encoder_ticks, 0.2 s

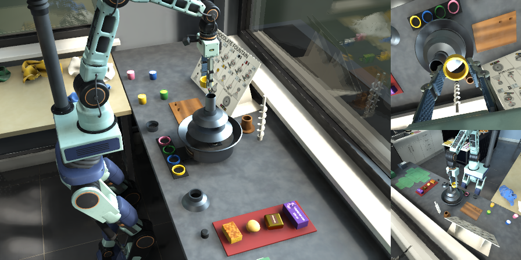R joints -6 15 -4 101 1 64 5, 483 18 1082, -1 0 -100, 7 100 0, 52. Torso joints 372. Base. Camera -76 -1336 1971, 28 74 -62, 94 -35 0
1982,2220,1999,3199,2064,2778,2103,52,372,0,0,2048

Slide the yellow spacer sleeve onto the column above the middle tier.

2022,2219,1981,3207,2064,2773,2046,46,372,0,0,2048
